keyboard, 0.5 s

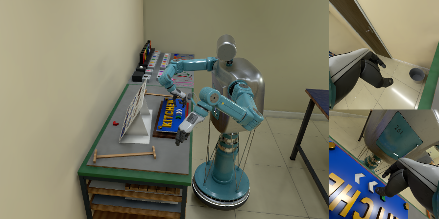R 122 873 1553, 0 100 0, 99 0 -11, 22, tips 15 21 124, 15 72 125, 6 44 73. L 89 668 889, -16 98 12, 60 0 80, 24, tips 15 -20 124, 15 -75 126, 6 -43 74. Base. Camera 1820, 1 50 86, 100 -2 0

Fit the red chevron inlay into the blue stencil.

R> x1 middle 0 -1 1 B -9 16 -1.9
